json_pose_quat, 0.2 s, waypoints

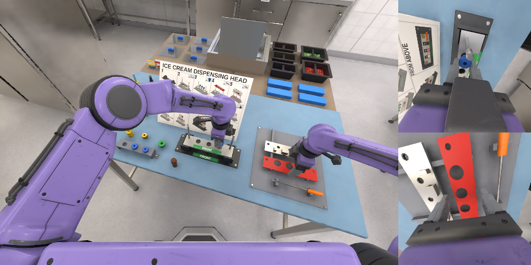R 410 -387 48, 0 0 -100, -95 30 0, 72. L 501 -85 85, -2 -5 -100, -96 30 0, 27. Base. Head 0 55. Camera 122 0 693, 58 0 -82, 0 -100 0
{"right": {"position": [0.410, -0.387, 0.048], "rotation": [0.000, -0.591, 0.806, 0.001], "gripper": 0.072}, "left": {"position": [0.501, -0.085, 0.085], "rotation": [0.022, 0.593, -0.805, 0.017], "gripper": 0.027}, "base": [0.000, 0.000, 0.000], "head": [0.001, 0.958]}

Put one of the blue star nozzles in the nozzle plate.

{"left": {"position": [0.502, -0.083, 0.076], "gripper": 0.017}, "head": [0.001, 0.955]}
